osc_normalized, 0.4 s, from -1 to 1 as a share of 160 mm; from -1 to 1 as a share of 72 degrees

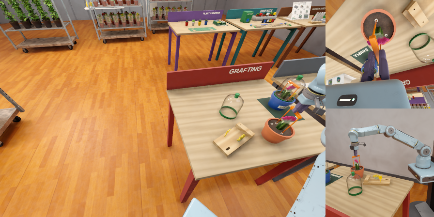R 739 22 223, 2 0 -100, -50 86 -1, 11. Base. Camera 2 236 680, 54 44 -72, 63 -77 0

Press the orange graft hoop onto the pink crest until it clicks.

[0.004, -0.001, -0.118, 0.000, 0.000, 0.000, 1.00, 0.000, 0.000, 0.000]
